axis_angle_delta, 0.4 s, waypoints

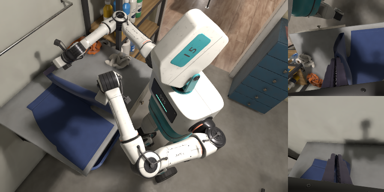R 584 -483 310, 69 -26 -68, -64 -65 -41, 8. L 346 -141 438, -13 -39 -91, 77 54 -34, 3. Base. Camera 505 339 1201, -33 -45 -83, -89 44 12

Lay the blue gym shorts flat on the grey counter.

right position: 6.1 4.4 -3.6; rotation: 0.70 0.57 -0.44 8.4; gripper: 0.7
left position: 10.8 7.7 -7.5; rotation: 0.17 0.37 0.91 14.9; gripper: 0.0
base: 0.0 0.0 0.0
